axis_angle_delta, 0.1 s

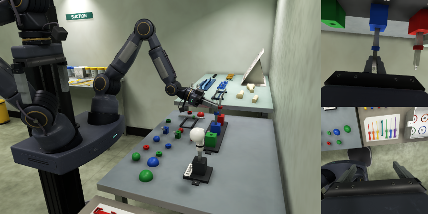R 271 -330 1159, 0 0 -100, 0 -100 0, 110. L 602 293 954, 94 0 -34, 0 100 0, 11. Base. Camera 769 -735 1294, -38 87 -31, 92 39 -4

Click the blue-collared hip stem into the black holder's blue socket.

right position: 0.0 0.0 0.0
left position: 0.0 0.1 -0.6; rotation: -0.93 -0.37 0.00 0.5; gripper: 0.0
